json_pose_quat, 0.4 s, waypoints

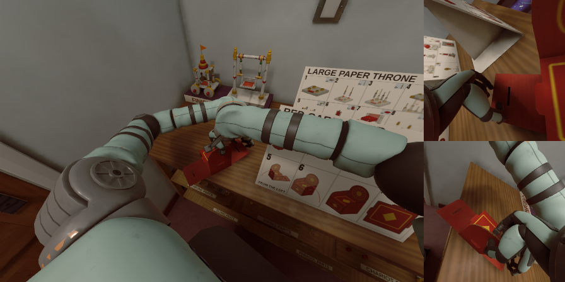R 359 253 131, -9 -18 -98, 38 90 -20, 0, tips 15 27 90, 17 37 87, 5 38 53. L 494 243 28, -7 20 -98, -36 91 21, 20, tips 14 -18 90, 13 -65 92, 5 -36 63. Base. Head 39 44. Camera 134 52 559, 45 45 -77, 62 -78 -10
{"right": {"position": [0.359, 0.253, 0.131], "rotation": [0.026, -0.195, -0.976, 0.098], "gripper": 0.000, "thumb": [0.015, 0.027, 0.090], "index": [0.017, 0.037, 0.087], "middle": [0.005, 0.038, 0.053]}, "left": {"position": [0.494, 0.243, 0.028], "rotation": [0.016, 0.184, -0.977, -0.103], "gripper": 0.020, "thumb": [0.014, -0.018, 0.090], "index": [0.013, -0.065, 0.092], "middle": [0.005, -0.036, 0.063]}, "base": [0.000, 0.000, 0.000], "head": [0.681, 0.769]}

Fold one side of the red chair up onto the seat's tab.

{"right": {"position": [0.360, 0.252, 0.123], "rotation": [0.025, -0.195, -0.975, 0.099], "thumb": [0.017, 0.041, 0.083], "index": [0.019, 0.028, 0.082]}, "left": {"position": [0.474, 0.252, 0.064], "rotation": [0.018, 0.181, -0.978, -0.104], "gripper": 0.016, "index": [0.015, -0.056, 0.090], "middle": [0.005, -0.037, 0.063]}}
